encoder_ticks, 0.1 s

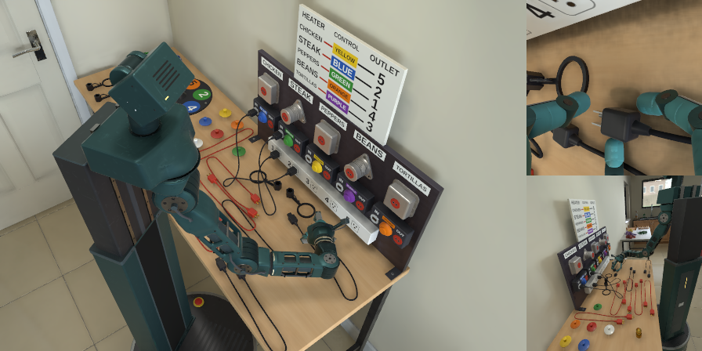R joints -25 20 63 86 -89 83, 361 366 24, -29 66 -70, 29 -63 -72, 48, tips 0 -33 153, 28 16 152, -27 16 152. Torso joints 675. Base. Camera 528 -570 1308, -25 63 -73, 92 38 1
1766,2277,2762,3025,1038,2988,48,0,-33,153,28,16,152,-27,16,152,675,0,0,2048

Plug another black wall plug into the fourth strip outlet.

1759,2273,2762,3027,1044,2988,40,0,-28,153,25,14,153,-24,14,153,675,0,0,2048
